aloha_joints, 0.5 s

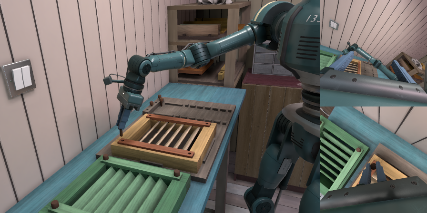R joints 69 12 -61 53 50 -74 24, 676 -102 135, 38 8 -92, 19 -98 0, 15. L joints 82 44 -8 143 -89 84 67, 284 101 574, 59 -78 -18, -71 -62 35, 110. Torso joints 486. Base. Camera 713 720 529, -19 -90 -38, -97 22 -4
[1.431, 0.760, -0.143, 2.496, -1.549, 1.469, 1.164, 1.00, 1.201, 0.202, -1.069, 0.924, 0.865, -1.295, 0.423, 0.14, 0.486, 0.000, 0.000, 0.000]

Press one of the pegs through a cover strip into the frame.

[1.431, 0.761, -0.142, 2.496, -1.549, 1.469, 1.164, 1.00, 1.186, 0.195, -1.076, 0.906, 0.855, -1.281, 0.419, 0.00, 0.486, 0.000, 0.000, 0.000]
